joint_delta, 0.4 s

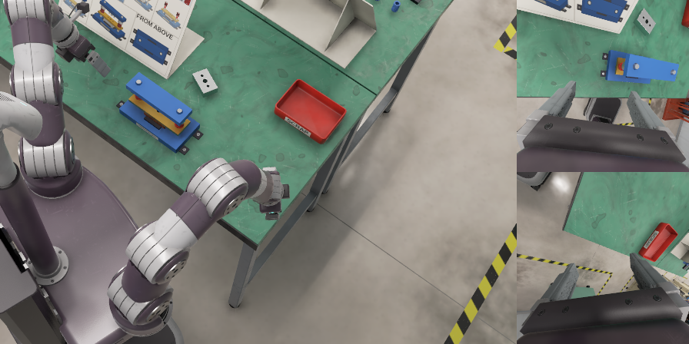R joints -7 18 30 104 45 9 -3, 486 -108 203, 35 15 -92, 48 81 32, 94. L joints 61 37 2 115 44 33 96, 314 475 194, 34 -18 -92, 23 -93 27, 94. Torso joints 828. Base. Camera -108 -564 1802, 34 30 -89, 80 -59 11

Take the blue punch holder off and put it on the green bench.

R541535511443694598859500 L500502491505498501502500 T498
